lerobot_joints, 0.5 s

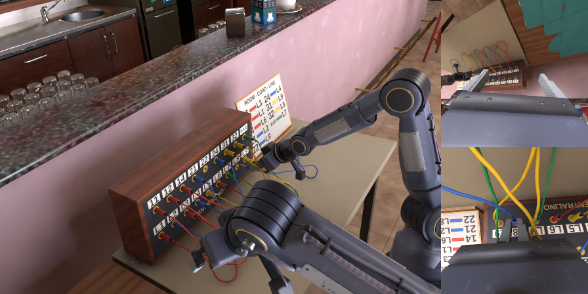R joints -45 27 -48 110 1 1 -1, 584 -203 94, 77 0 -64, 0 100 0, 11. L joints -21 -28 -17 91 -10 84 -32, 312 331 326, 53 -28 -80, 47 88 0, 110. Torso joints 323. Base. Camera 3 719 832, 53 -68 -51, -81 -57 -8
{"right_j1.pos": -44.6, "right_j2.pos": 27.1, "right_j3.pos": -48.1, "right_j4.pos": 109.9, "right_j5.pos": 0.7, "right_j6.pos": 1.1, "right_j7.pos": -1.2, "right_grip.pos": 10, "left_j1.pos": -20.7, "left_j2.pos": -28.1, "left_j3.pos": -16.8, "left_j4.pos": 91.2, "left_j5.pos": -10.3, "left_j6.pos": 83.5, "left_j7.pos": -31.8, "left_grip.pos": 100, "t1.pos": 323.2, "forward.pos": 0.0, "left.pos": 0.0, "turn_left.pos": 0.0}

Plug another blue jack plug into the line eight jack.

{"right_j1.pos": -44.1, "right_j2.pos": 28.9, "right_j3.pos": -47.2, "right_j4.pos": 110.3, "right_j5.pos": 1.3, "right_j6.pos": -0.5, "right_j7.pos": -0.6, "right_grip.pos": 0, "left_j1.pos": -20.7, "left_j2.pos": -28.1, "left_j3.pos": -16.8, "left_j4.pos": 91.2, "left_j5.pos": -10.3, "left_j6.pos": 83.5, "left_j7.pos": -31.8, "left_grip.pos": 100, "t1.pos": 323.2, "forward.pos": -0.1, "left.pos": 0.0, "turn_left.pos": 0.0}
